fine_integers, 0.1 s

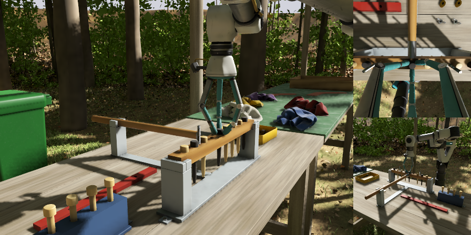R 272 -557 150, 0 0 -100, -99 -15 0, 19, tips 0 -15 200, 14 8 199, -13 8 200. Base. Camera 636 206 369, -29 -93 -21, -95 30 -1
27166,-55708,14990,-23780,20505,-39,1850,0,-1530,19969,1413,813,19924,-1330,769,19951,0,0,0

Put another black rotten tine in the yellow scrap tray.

27135,-55825,15150,-23788,20506,-35,244,0,-1530,19868,1513,813,19924,-930,469,19951,-4,-18,0
